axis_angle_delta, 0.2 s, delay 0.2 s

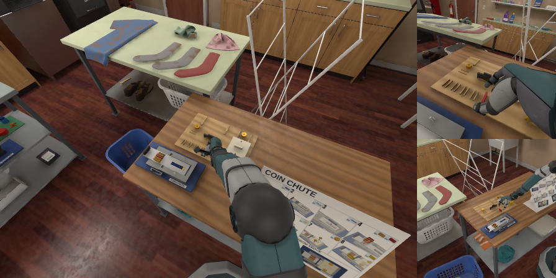R -25 711 77, -45 26 -85, 51 86 0, 30, tips 16 16 124, 15 78 125, 6 44 74. Base. Head 85 55. Camera -53 245 826, 5 57 -82, 100 -9 0

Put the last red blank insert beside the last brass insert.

position: 1.5 1.6 -4.0; rotation: 0.32 0.27 -0.91 1.7; gripper: 3.0; thumb: 0.0 0.0 0.0; index: 0.0 0.0 0.0; middle: 0.0 0.0 0.0
base: 0.0 0.0 0.0
head: -0.1 0.0
